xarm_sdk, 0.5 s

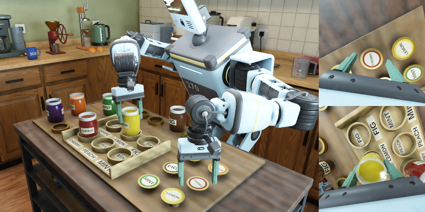R 539 122 101, 0 17 -99, 100 -3 0, 69. L 500 484 41, 4 11 -99, 90 -44 -1, 84. Base. Camera 923 970 516, -48 -80 -37, -86 51 1
right.set_servo_cartesian([539.1, 122.0, 101.5, -179.8, -9.8, 88.3])
right.set_gripper_position(534)
left.set_servo_cartesian([499.6, 484.5, 40.7, -179.4, -6.9, 63.8])
left.set_gripper_position(652)
base.move(0.0, 0.0, 0.0)

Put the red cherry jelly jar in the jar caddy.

right.set_servo_cartesian([538.1, 121.9, 84.2, -179.9, -9.9, 88.3])
right.set_gripper_position(448)
left.set_servo_cartesian([499.6, 484.2, 37.4, -179.6, -7.0, 63.8])
base.move(0.1, -0.1, 0.0)
